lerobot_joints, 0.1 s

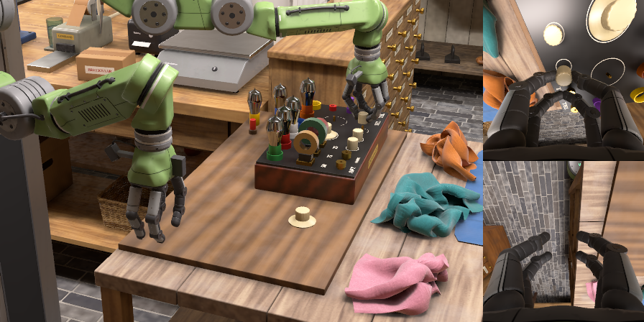R joints 10 -23 97 42 114 155 13, 472 -269 169, 0 0 -100, 0 100 0, 40, tips 18 -28 146, 18 28 146, -18 28 146, -18 -28 146. L joints 23 55 21 18 30 -109 -3, 661 465 126, 3 12 -99, -97 26 0, 15, tips 19 15 145, 18 -15 145, -18 -5 145, -18 4 145. Torso joints 754. Base. Camera 1019 -1263 821, -33 84 -43, 93 37 0
{"right_j1.pos": 10.5, "right_j2.pos": -23.3, "right_j3.pos": 96.7, "right_j4.pos": 42.1, "right_j5.pos": 113.9, "right_j6.pos": 155.1, "right_j7.pos": 13.4, "right_grip.pos": 32, "right_thumb_x.pos": 18.4, "right_thumb_y.pos": -27.9, "right_thumb_z.pos": 146.2, "right_index_x.pos": 18.4, "right_index_y.pos": 27.9, "right_index_z.pos": 146.5, "right_middle_x.pos": -18.4, "right_middle_y.pos": 28.2, "right_middle_z.pos": 146.3, "right_ring_x.pos": -18.4, "right_ring_y.pos": -28.2, "right_ring_z.pos": 146.4, "left_j1.pos": 22.6, "left_j2.pos": 55.2, "left_j3.pos": 21.1, "left_j4.pos": 18.3, "left_j5.pos": 29.8, "left_j6.pos": -109.5, "left_j7.pos": -2.6, "left_grip.pos": 12, "left_thumb_x.pos": 18.9, "left_thumb_y.pos": 15.4, "left_thumb_z.pos": 144.8, "left_index_x.pos": 18.4, "left_index_y.pos": -15.3, "left_index_z.pos": 145.0, "left_middle_x.pos": -18.4, "left_middle_y.pos": -5.0, "left_middle_z.pos": 144.8, "left_ring_x.pos": -18.4, "left_ring_y.pos": 3.7, "left_ring_z.pos": 145.2, "t1.pos": 754.2, "forward.pos": 0.0, "left.pos": 0.0, "turn_left.pos": 0.0}

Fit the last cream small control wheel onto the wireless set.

{"right_j1.pos": 10.5, "right_j2.pos": -23.3, "right_j3.pos": 96.7, "right_j4.pos": 42.1, "right_j5.pos": 113.9, "right_j6.pos": 155.0, "right_j7.pos": 13.4, "right_grip.pos": 32, "right_thumb_x.pos": 18.4, "right_thumb_y.pos": -28.1, "right_thumb_z.pos": 146.3, "right_index_x.pos": 18.4, "right_index_y.pos": 28.2, "right_index_z.pos": 146.5, "right_middle_x.pos": -18.4, "right_middle_y.pos": 28.5, "right_middle_z.pos": 146.5, "right_ring_x.pos": -18.4, "right_ring_y.pos": -28.5, "right_ring_z.pos": 146.5, "left_j1.pos": 22.6, "left_j2.pos": 55.4, "left_j3.pos": 20.2, "left_j4.pos": 18.3, "left_j5.pos": 29.4, "left_j6.pos": -108.6, "left_j7.pos": -3.0, "left_grip.pos": 0, "left_thumb_x.pos": 18.8, "left_thumb_y.pos": -19.6, "left_thumb_z.pos": 122.7, "left_index_x.pos": 17.4, "left_index_y.pos": 34.6, "left_index_z.pos": 106.0, "left_middle_x.pos": -18.4, "left_middle_y.pos": 41.2, "left_middle_z.pos": 101.6, "left_ring_x.pos": -18.4, "left_ring_y.pos": -42.2, "left_ring_z.pos": 100.9, "t1.pos": 754.2, "forward.pos": 0.0, "left.pos": 0.0, "turn_left.pos": 0.0}
